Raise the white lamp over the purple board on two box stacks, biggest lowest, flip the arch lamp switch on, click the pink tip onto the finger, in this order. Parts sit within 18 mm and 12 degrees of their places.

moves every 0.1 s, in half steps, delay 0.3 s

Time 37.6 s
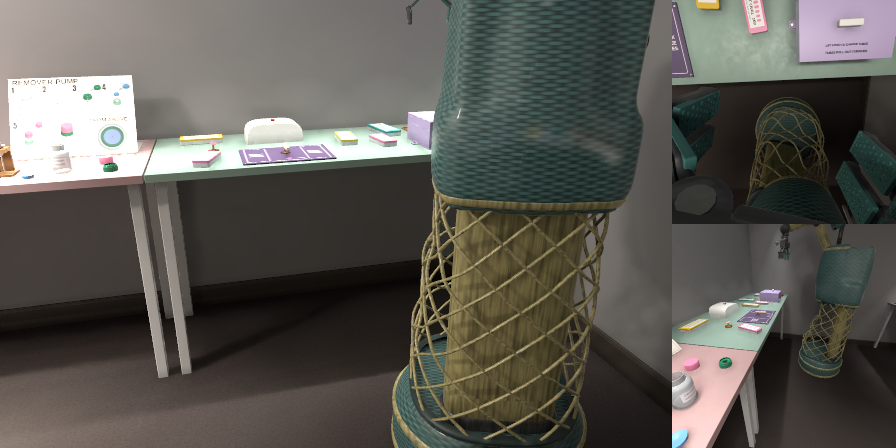C521 R575502702500600500600500491112e676404651

hold
R504504507500502500500
R510510517500504500500
R520522536500508500500
R534534556500514500500
R543544570500518500500e511522531
R548550580500520500500e511526538
R550552582500520500500e507526537
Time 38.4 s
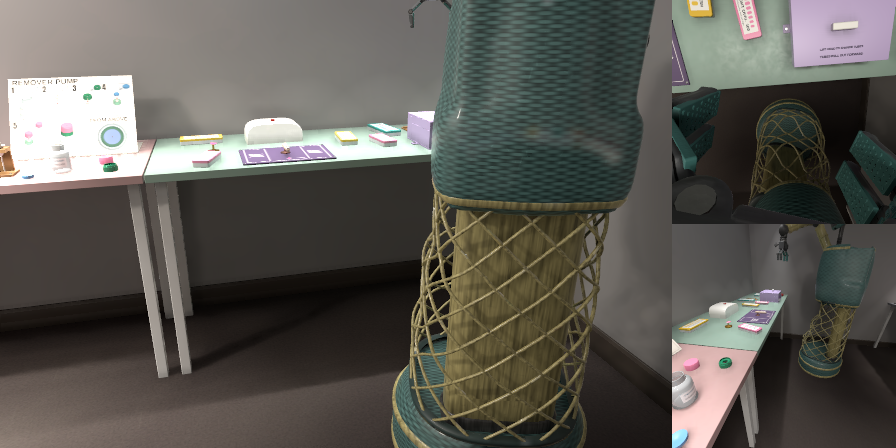C521 R577505706500600500599500488112e676405653

R548550580502520500495e506526536
R548550580502520499500e506528536
R550550582502520499500e503530538
R548550582502520499500e501532537
R548550582502520500500
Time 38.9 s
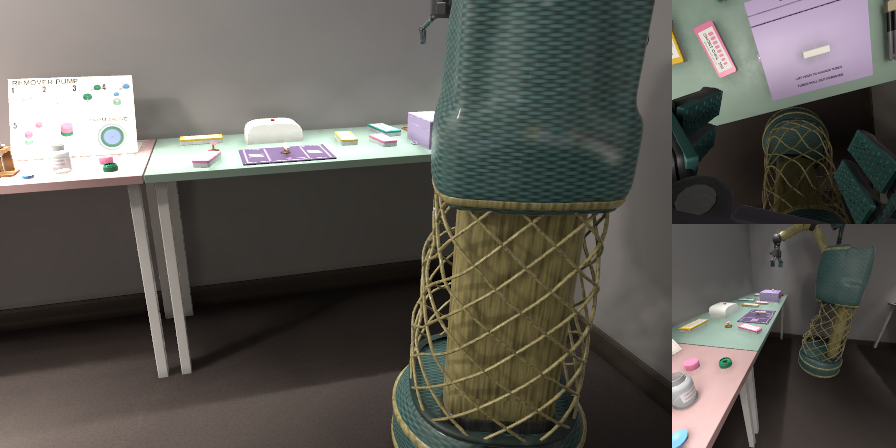C521 R591519729500600499595500468106e678412663

R548550580502520500500
R548550580500520498500
R548550582500520498500e502542544
R548552582502520500500e506546545
R550552582502520500500e502546542
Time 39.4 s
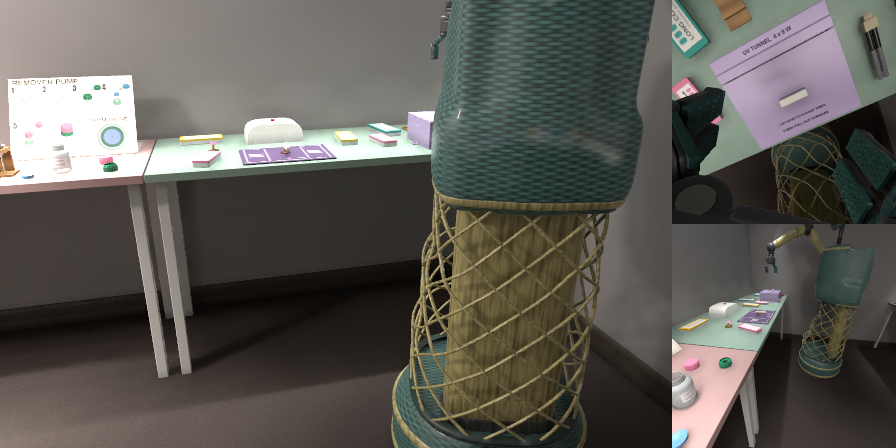C521 R604533752500600499587500450107e679422674

R548552580502520499500e500550543
R545552579502520499500
R545556579502520500493
R545556579502520500500
R547558577502520499500e496566542
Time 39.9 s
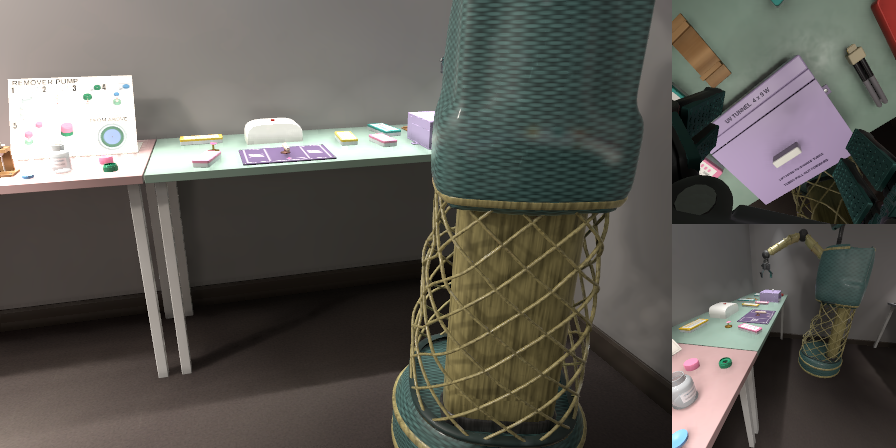C521 R616546772500600499577499436107e680435686

R545558577502518499500e498570541
R545560577502520500500e496574542
R543562576502520500500e492578539
R542564574502520499500e491584539
R542564574502520499500
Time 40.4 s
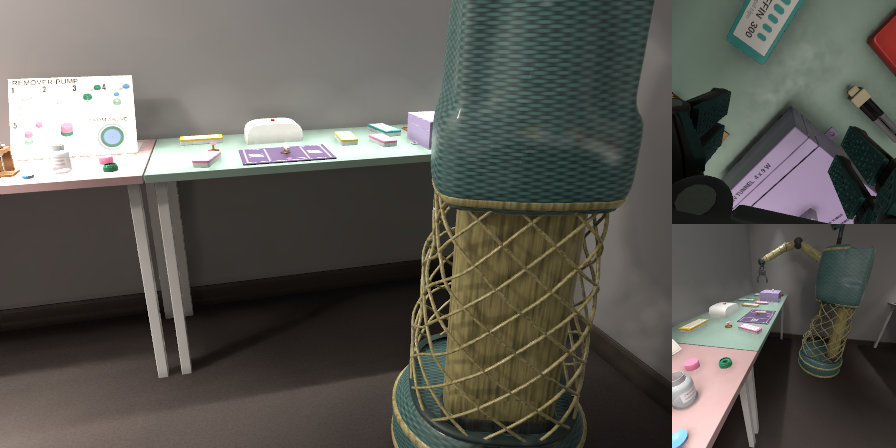C521 R630564796500600499562499422100e679453698

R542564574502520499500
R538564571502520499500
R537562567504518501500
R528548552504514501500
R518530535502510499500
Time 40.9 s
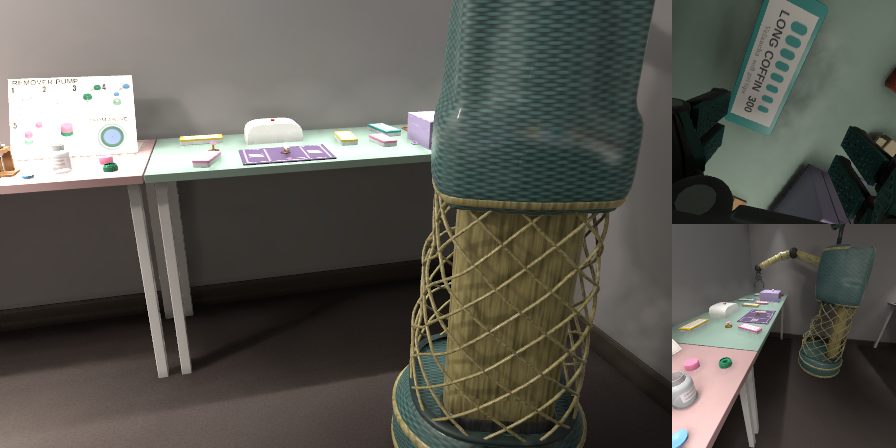C521 R642581817500600498546499411100e676478709

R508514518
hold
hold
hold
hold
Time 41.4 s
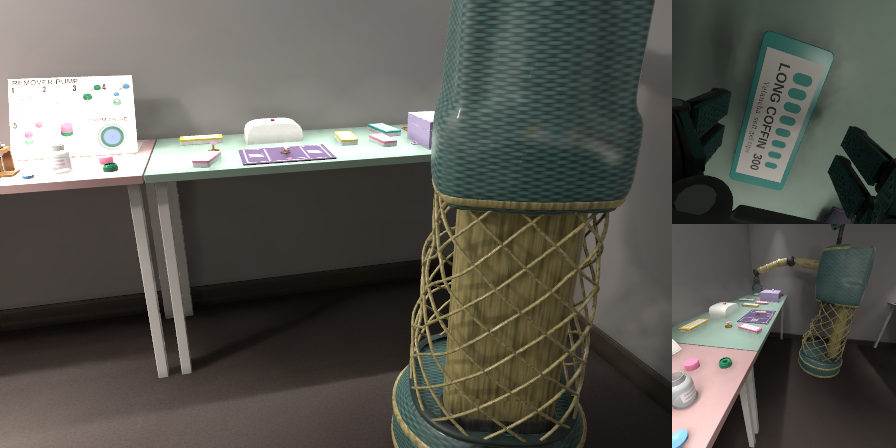C521 R648591827500600499537499407100e671499714

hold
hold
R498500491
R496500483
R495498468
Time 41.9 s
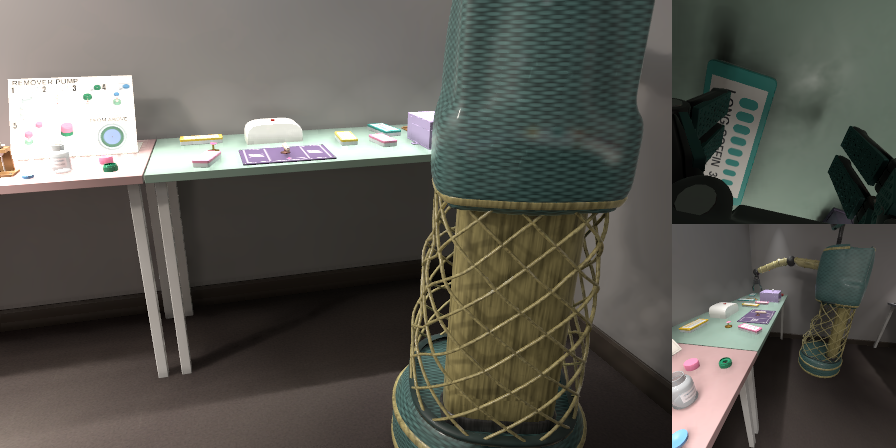C521 R648591827500600500537500407100e671499714

R494496457
R495496462e528454488
R496498474e518474492
R498500489
R499500496
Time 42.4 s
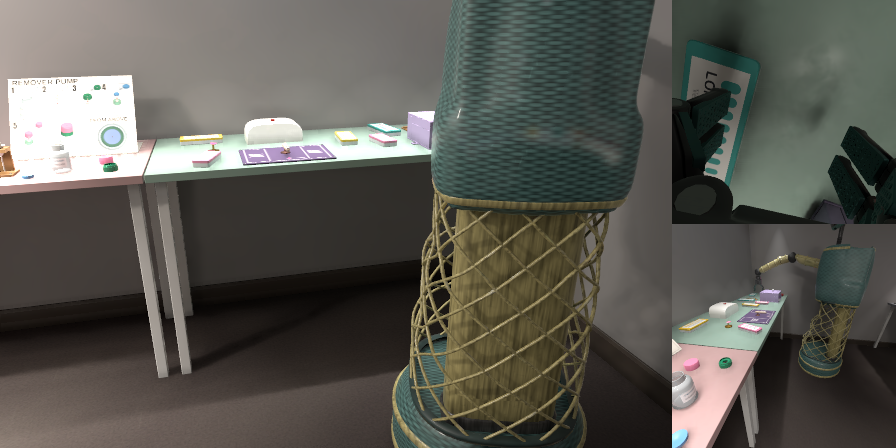C521 R647591820500600500537500407100e674489712

hold
hold
R500500500 B500500501
B500500508
B500500520
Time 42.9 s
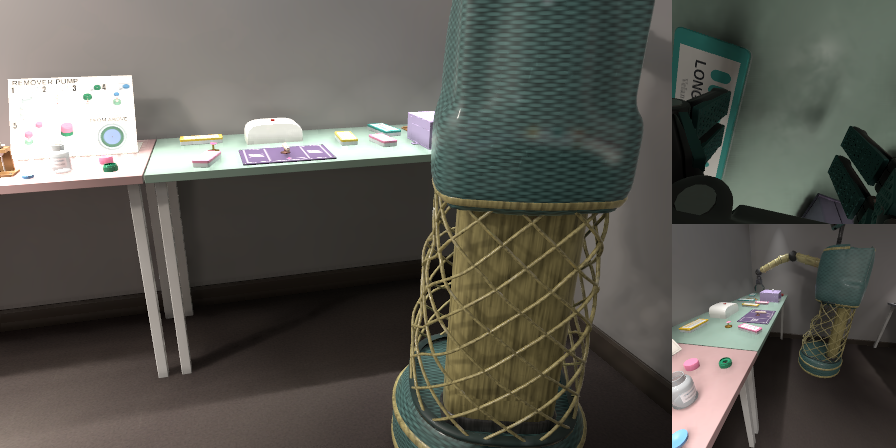C521 R647591817500600500537500407100e677485711

R496500501 B500500534
R494500501500500500500 B500500547
R494500501 B500500558
B500500566
R496500499 B500500571
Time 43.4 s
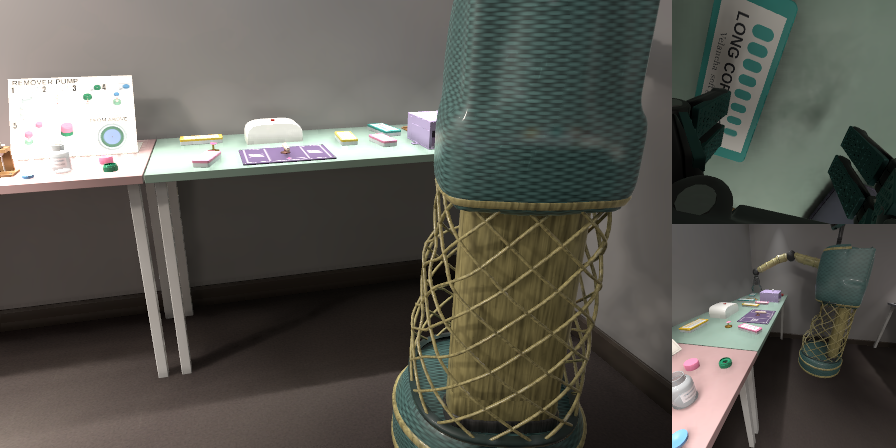C521 R628591820500600500544500410100e669486715

B500500572
B500500571
B500500566
B500500559
R502498500 B500500549
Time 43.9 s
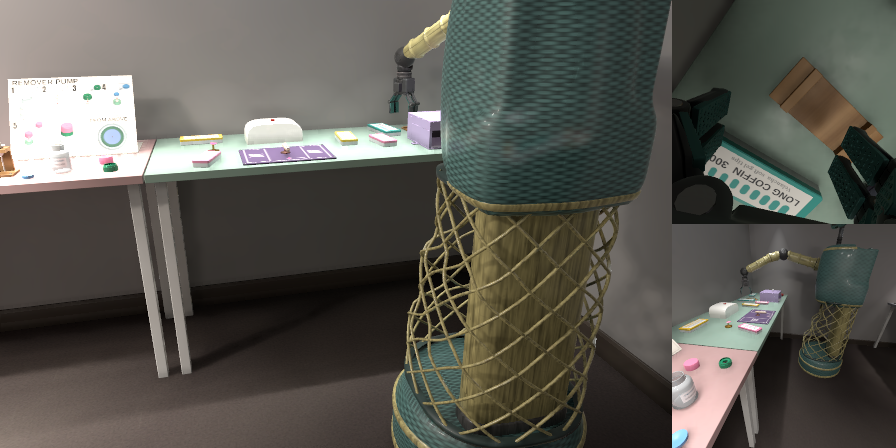C521 R569591817500600500564500423100e631486725

R504498501 B500500537
B500500523
R506498501
R506498501
hold
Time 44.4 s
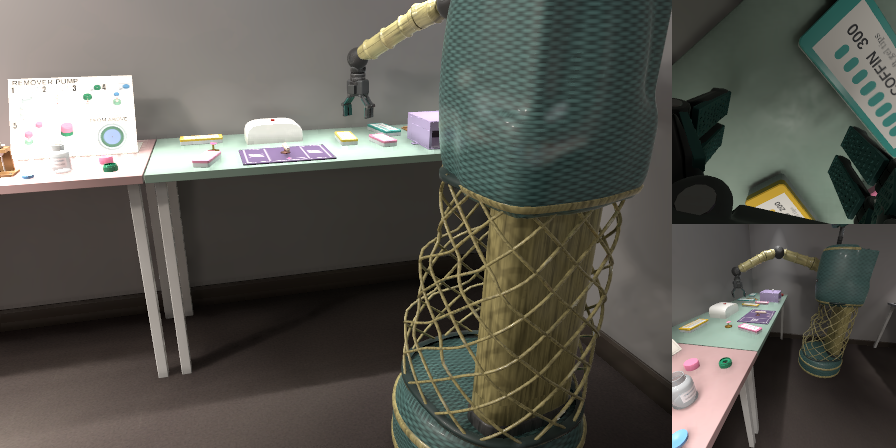C521 R518591802500600500579500438100e599486726

hold
hold
hold
R502500500
R514500503500502500500
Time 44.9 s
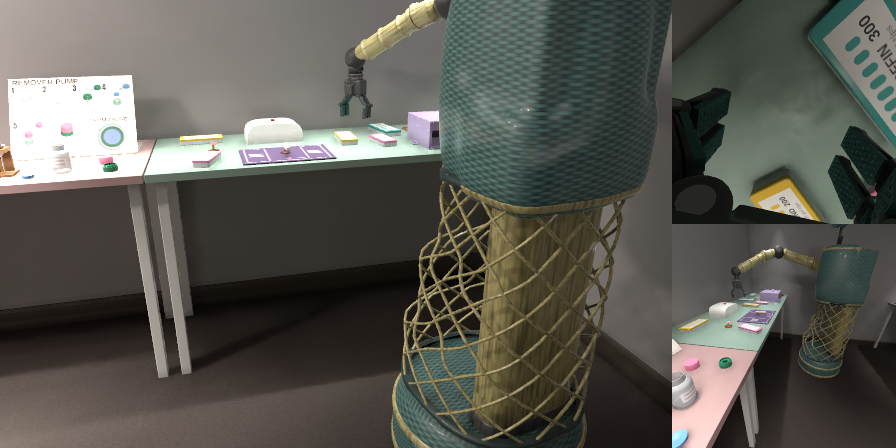C521 R517591802500600500579500439100e597486726

R529498507500504500500
R554496513500508500500
R578498519500510500500
R595500523500512500500
R601498527500514500500e568472517
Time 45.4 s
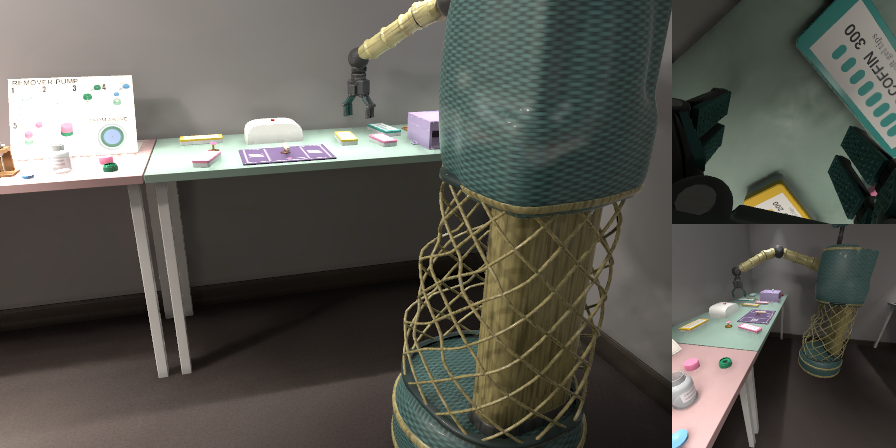C521 R522591803500600500578500437100e600484727

R601496527500514500500e572478518
R603498527500514500500
R603498525498514500500
R601498525498514500500
R603496527500514500500e566486508
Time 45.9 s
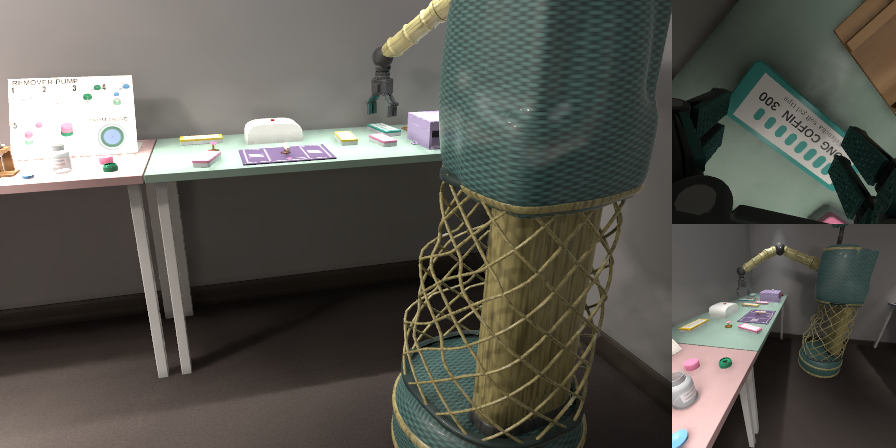C521 R548591811500600500569501428100e617476731

R603498527500514498500e566490508
R603498527500514498500e562492507
R601498525500514500500e561492505
R601498525500514500500e561496503
R603496525500514500500
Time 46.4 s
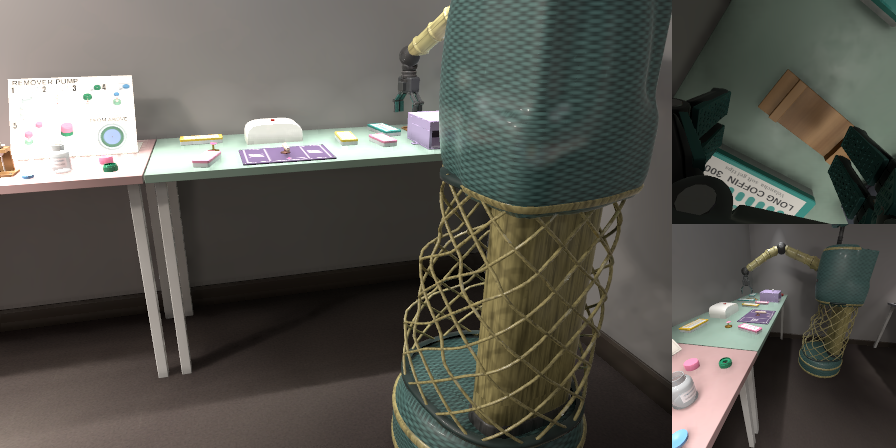C521 R577590818500600500559500419100e635472733

R601498527500514500500
R601498527500514498500
R601496525500514498500e555506503
R601496525500514498500e557508502
R597498524500512500500
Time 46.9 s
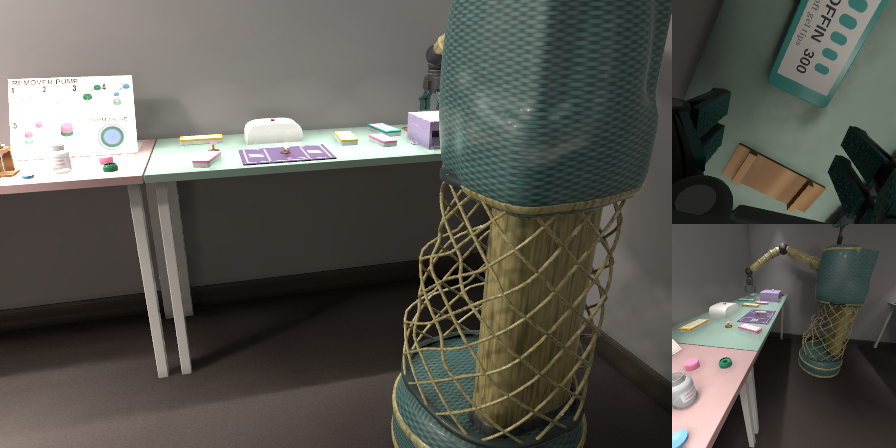C521 R605590826499600500547500412100e651471734

R585498521500512500500
R560498515
R537496509500506498500
R516498504
hold
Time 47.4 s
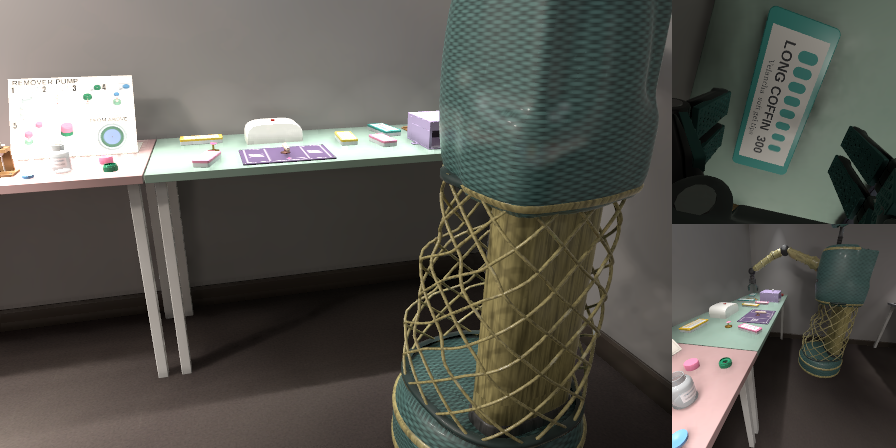C521 R631590833499600500536500407100e666472734

hold
hold
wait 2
R496496499
hold
R497498497
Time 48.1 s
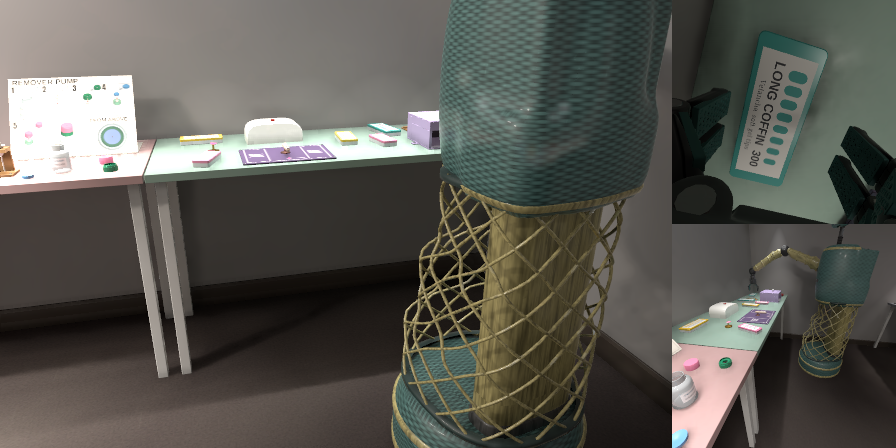C521 R634590834500600500535500406100e667473734

hold
hold
R495504503
R488514505
R484530506500498500500
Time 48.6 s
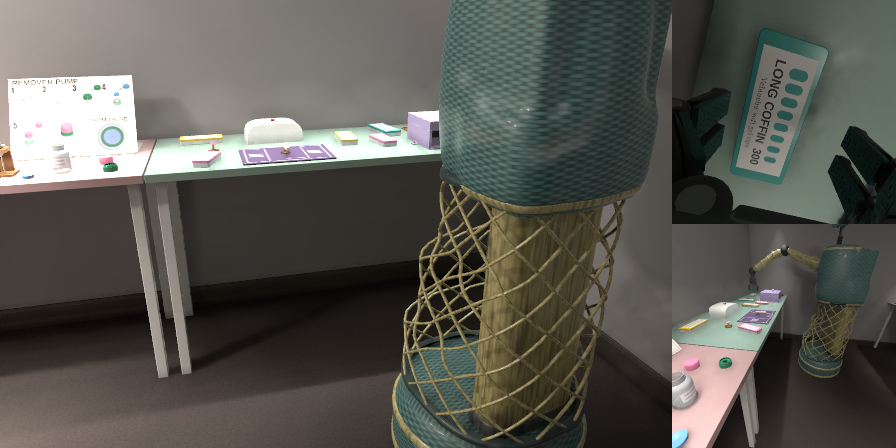C521 R634589833500600500535500406100e667472734

R484544508e488538514
R491552504
R498552501
R498538500
R499522498
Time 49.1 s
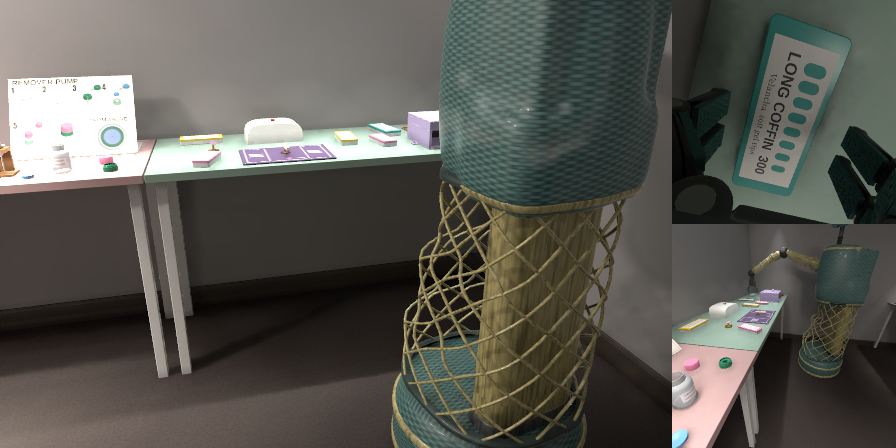C521 R631596835500600500535500406100e664478736

R500508498
hold
hold
R498498500500500500470
hold
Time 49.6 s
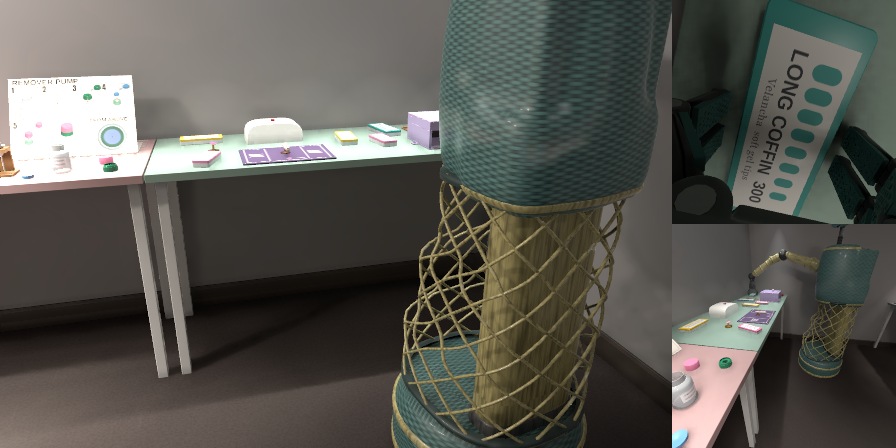C521 R631605835500600500535500406100e663484738

hold
hold
hold
R500490500
R500476498500500500496
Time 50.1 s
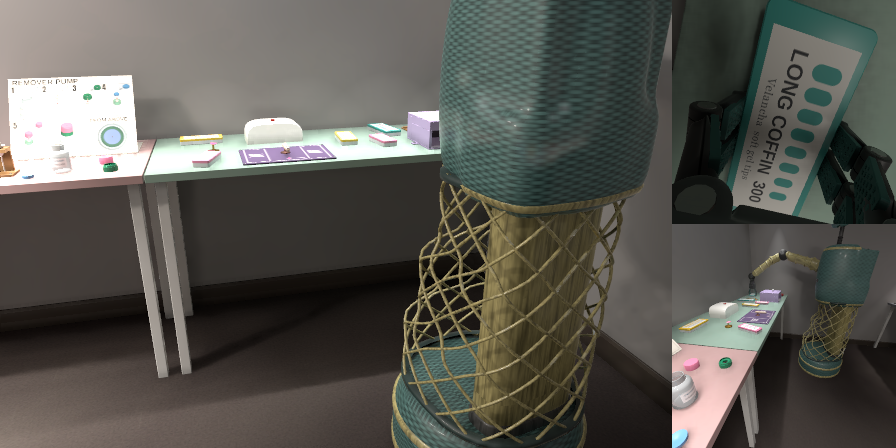C521 R630605835500600500535500406073e663484738

R499456498
R498444500
R498452500
R500468500e512488495
R500486500e509498498
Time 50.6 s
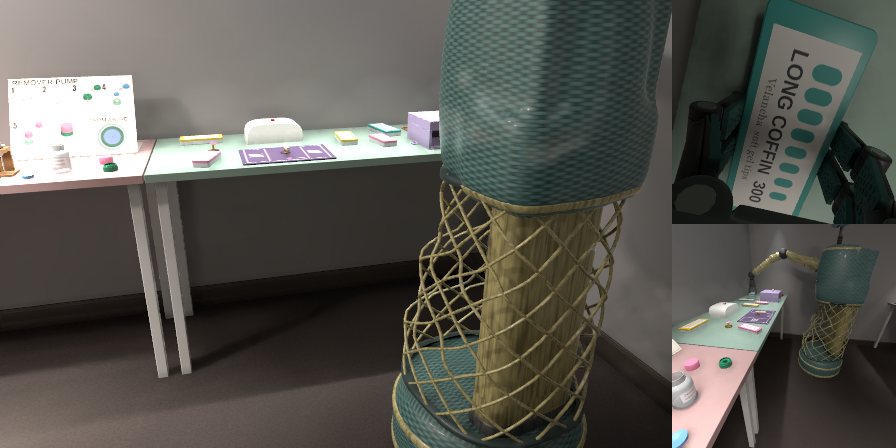C521 R630599835500600500535500406073e664481737

Re502500500
hold
hold
R486496490500498500500
R471496485500494500500
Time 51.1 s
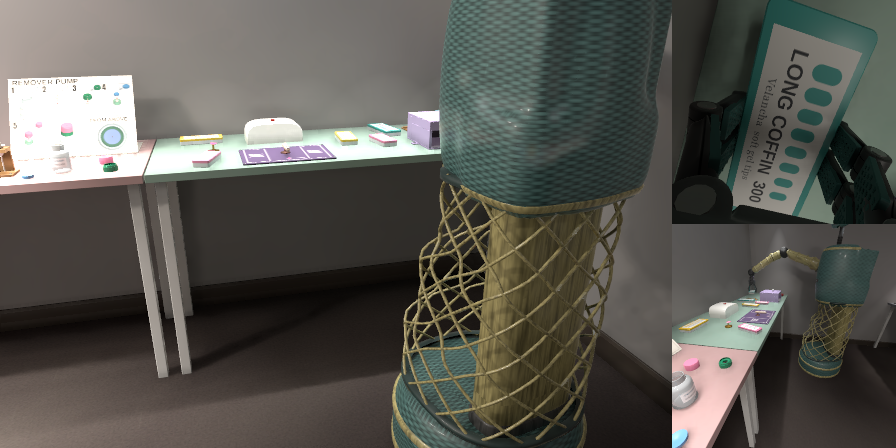C521 R631593835500600500535500406073e665477736

R447492473500488500500
R425490461500482500500
R410490453500478500500
R403490450498478500500e465476491
R404490448498478500500
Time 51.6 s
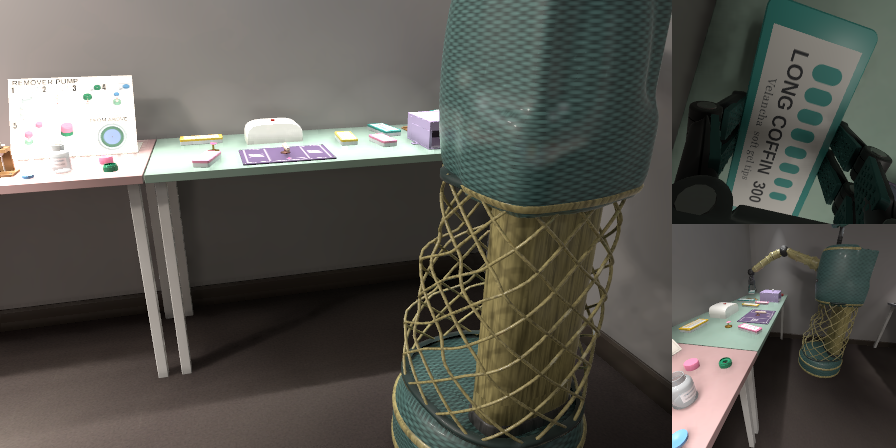C521 R622592831500600500541500409073e662474735

R408490447500478500500
R407490444500478502500
R407490442500478502500e463480491
R408494440500476500500e463482491
R412494439498476500500e459482490
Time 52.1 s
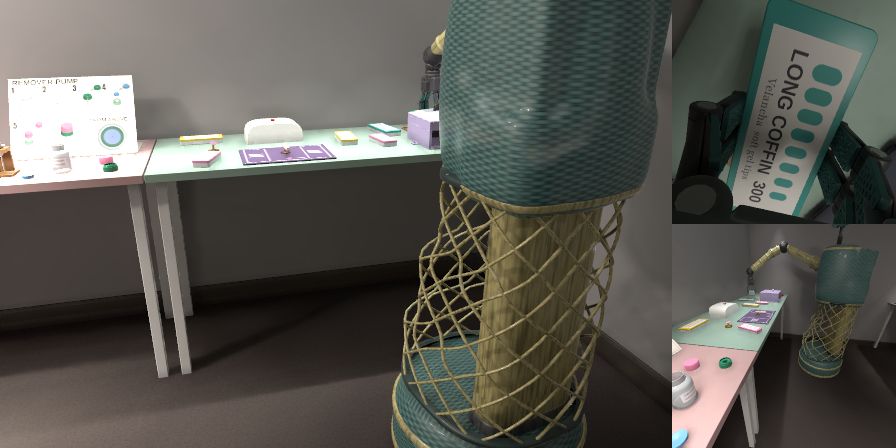C521 R597590817500600500560500420073e651466733

R413494435498478501500e458482488
R413494434500478502500e458482486
R416494430500478500500e458482486
R419496429500478500500e458484486
R419498427500478500500e456486485
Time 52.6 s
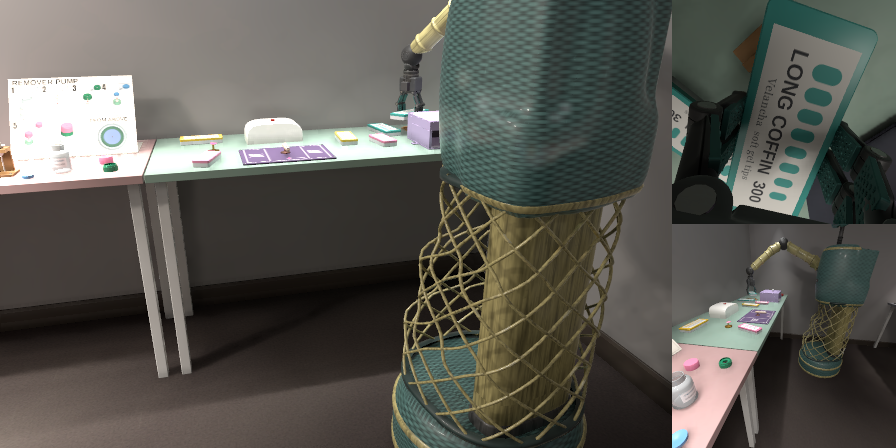C521 R572589799500600499576500435073e640461729

R421498425500476500500
R423498426498476501500
R424498424498478501500
R424498424500478500500e453490482
R422498423500478500500e453492482
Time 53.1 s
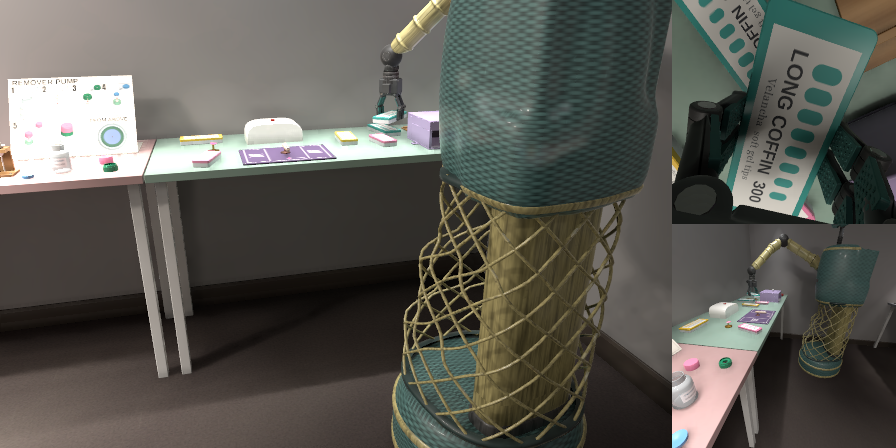C521 R550588779500600500589500453073e627456725

R424500422500478500500e451496482
R424500424500478500500
R424498422498478501500
R424498422498478501500e449500479
R424500424500476500500e449504479
